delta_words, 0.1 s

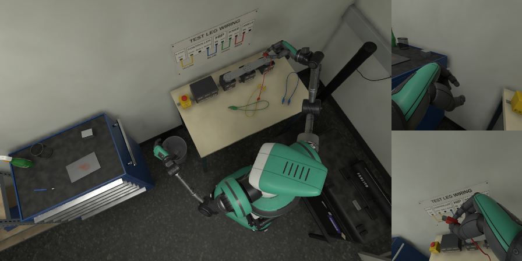R 297 1056 745, -87 49 -5, -13 -12 98, 2, tips 17 34 124, 16 57 125, 6 45 63, -10 43 56, -22 42 51. L -287 1421 408, 2 63 77, 91 31 -28, 12, tips 15 -28 125, 15 -66 125, 6 -44 74, -10 -40 66, -22 -39 59. Base. Camera 1620, -6 95 32, 100 6 0

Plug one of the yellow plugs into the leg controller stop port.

R right 0 close 2t500511497i502489496m500500500r500500500l500500500 L right 0 open 1t500500500i501500500m500500501r500500500l501500500 B500500500
